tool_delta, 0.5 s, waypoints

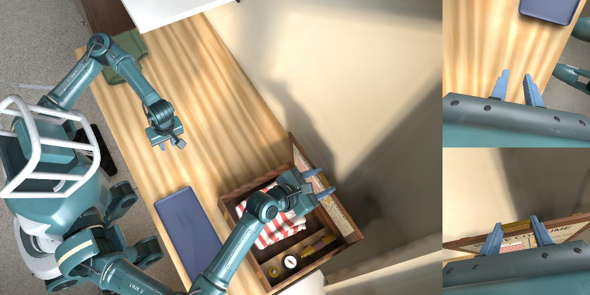R 316 893 345, 84 30 44, 47 0 -88, 50. L -124 1121 553, 1 100 0, -88 1 -48, 28. Base. Camera 1284, 5 90 44, 100 -5 0

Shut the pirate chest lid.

R466500459501488499497 L500500500
